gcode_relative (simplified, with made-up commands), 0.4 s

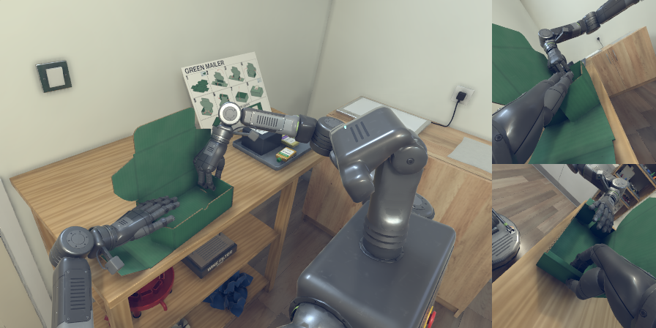R 559 -115 907, -3 -8 -100, -10 99 -7, 3, tips 16 36 123, 23 54 123, 5 54 122, -10 43 56, -22 42 51. L 525 116 873, -7 -55 -83, -13 83 -54, 29, tips 51 -104 77, 26 -143 97, 5 -153 103, -17 -145 97, -41 -121 87. Base. Camera 10 451 1531, 50 -66 -56, -75 -65 9

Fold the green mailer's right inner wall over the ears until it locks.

T1 G91 G1 X0.3 Y-1.6 Z5.7 A12.0 B0.9 C-0.2 S0.3
T1 M100 (thumb) -0.2 -1.7 0.2
T2 G91 G1 X-0.3 Y0.2 Z6.8 A0.0 B0.0 C0.0 S29.1
T2 M100 (thumb) 4.4 0.2 -2.0
T2 M100 (little) 0.2 -1.0 -1.3
